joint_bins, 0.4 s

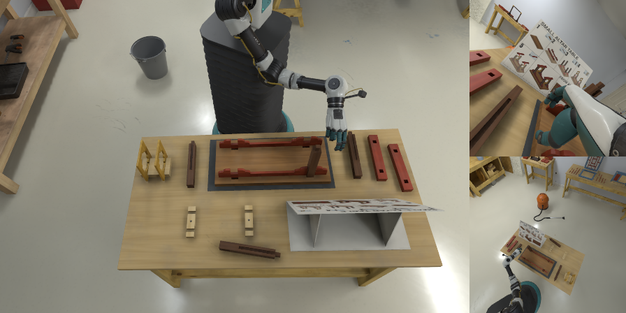R joints 28 -5 78 -56 -76 62, 571 -330 90, 15 -33 -93, 46 -81 36, 56, tips 15 11 124, 24 82 125, 6 83 125, -10 40 65, -21 39 59. Torso joints 343. Base. Camera 634 -1102 1156, -31 42 -85, 86 51 -6

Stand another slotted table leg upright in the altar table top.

126 127 127 138 148 73 150 128 128 128 128 128 128 128 128 128 128 128 128 128 128 128 128 128 128 128
